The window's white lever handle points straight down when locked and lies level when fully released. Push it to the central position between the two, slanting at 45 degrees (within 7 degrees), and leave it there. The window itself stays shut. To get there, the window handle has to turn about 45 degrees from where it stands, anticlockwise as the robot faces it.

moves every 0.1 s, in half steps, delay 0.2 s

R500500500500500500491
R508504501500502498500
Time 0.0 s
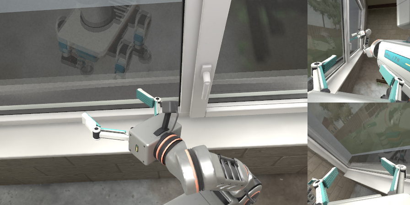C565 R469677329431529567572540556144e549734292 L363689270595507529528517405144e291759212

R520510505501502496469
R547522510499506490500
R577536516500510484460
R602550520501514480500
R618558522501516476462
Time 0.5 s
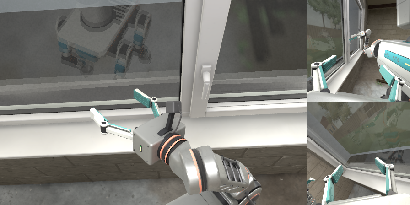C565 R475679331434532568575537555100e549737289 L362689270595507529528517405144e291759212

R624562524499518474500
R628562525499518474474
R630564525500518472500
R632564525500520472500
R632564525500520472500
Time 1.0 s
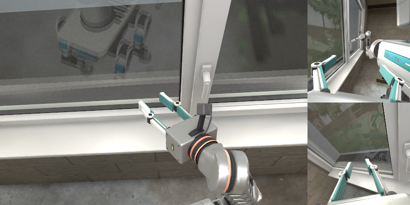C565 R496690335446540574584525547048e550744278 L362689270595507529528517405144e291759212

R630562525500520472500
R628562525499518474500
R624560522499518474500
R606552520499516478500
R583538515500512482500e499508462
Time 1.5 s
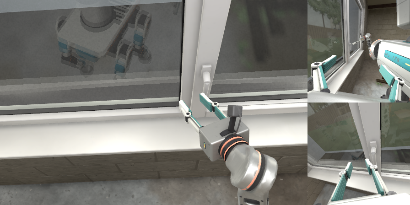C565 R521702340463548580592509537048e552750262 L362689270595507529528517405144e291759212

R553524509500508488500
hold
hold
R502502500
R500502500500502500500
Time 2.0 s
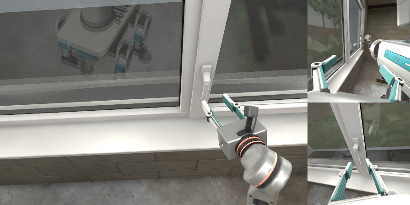C565 R535708342473551581595500531048e552751253 L363689270595507529528517405144e291759212

hold
hold
R495512507
R490526517
R481552536
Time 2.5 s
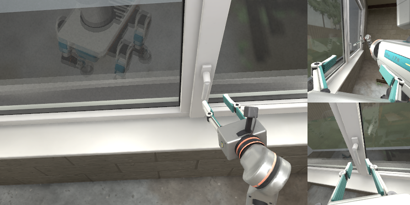C565 R535709342474552582595500530048e552752253 L363689270595507529528517405144e291759212

R475572553
R472578563
R471570565
R477552555e476528517
R482534542e482520518
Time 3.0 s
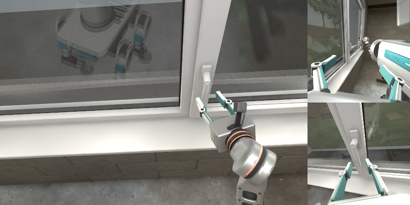C565 R531720350474552582595500530048e548757253 L363689270595507529528517405144e291759212

R491520525
hold
R499504504
R500500502500500500460
R500500502500500500460
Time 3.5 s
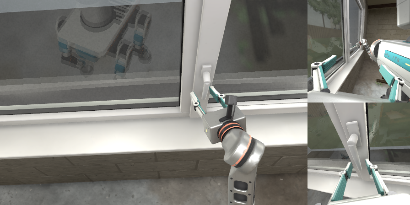C565 R528726357474552582595500530048e545761256 L363689270595507529528517405144e291759212

R500500500500500500460
R500500500500500500460
R500500500500500500477
hold
hold
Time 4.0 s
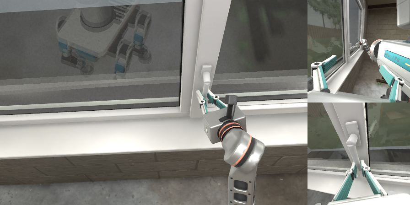C565 R528726357474552582595500530014e544761256 L363689270595507529528517405144e291759212

hold
R502500500501500496500
R508500499500500488500
R516498500501500476500
R526496501501500464500
R538494501503500450500
R548492502504500440500
R550488503502500436500
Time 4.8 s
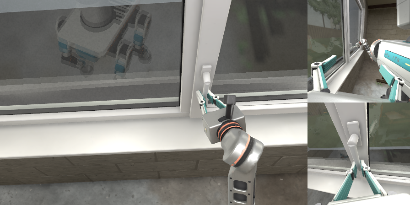C565 R529726357476553582595496530014e546760255 L362689270595507529528517405144e291759212

R550486503502500436500
R548482502502500436500
R548478502502500436500
R546474502503500434500e542432469
R544472502503500434500e540430469
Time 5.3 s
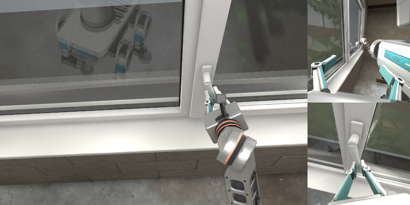C565 R535725357493557582589467530014e552752251 L362689270595507529528517405144e291759212

R542470502502500436500e538432473
R538468501504500440500
R530472502503500448500
R524474501502502456500
R518480500
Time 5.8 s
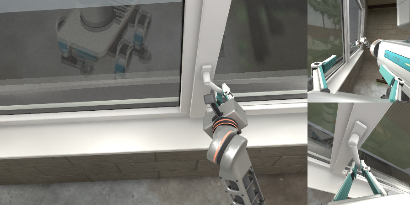C565 R542721357512555583574439530014e558743246 L362689270595507529528517405144e291759212

hold
hold
hold
R506494501502500484540
R502498500502500484540
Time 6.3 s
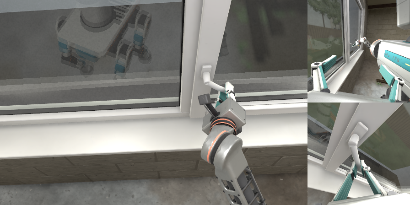C565 R544720357519553583566431530014e559739246 L362689270595507529528517405144e291759212

R500500500502500484540
R496506497499500490532
R496500485
R498490467
R503476434
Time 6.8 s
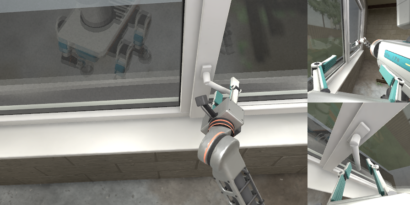C565 R544720357522551583561427529060e560739245 L363689270595507529528517405144e291759212

R508466406
R521460388
R532458383
R535464404
R529474429
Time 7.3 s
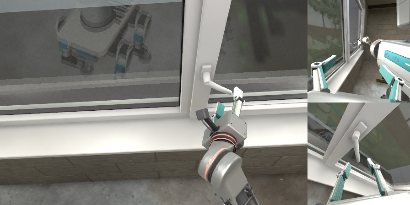C565 R545715345523551583561426529061e559740237 L362689270595507529528517405144e291759212

R519484460
hold
hold
R502500498
hold
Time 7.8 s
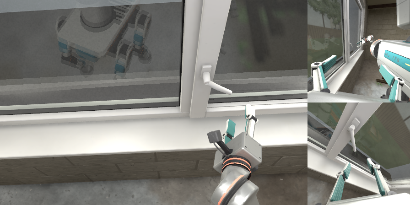C565 R550710331522551583561426529061e556741227 L363689270595507529528517405144e291759212

hold
hold
hold
hold
hold
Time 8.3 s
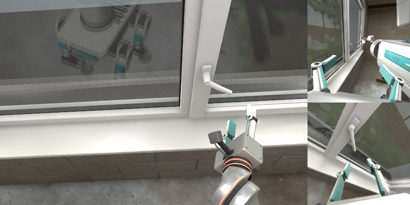C565 R550710331523551583561426529061e556741227 L363689270595507529528517405144e291759212

hold
hold
hold
hold
hold
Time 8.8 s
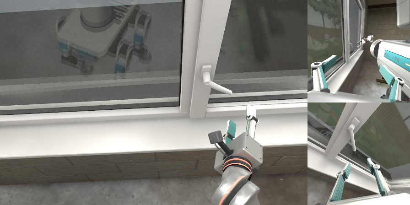C565 R550710331523551583561426529061e556741227 L363689270595507529528517405144e291759212

done
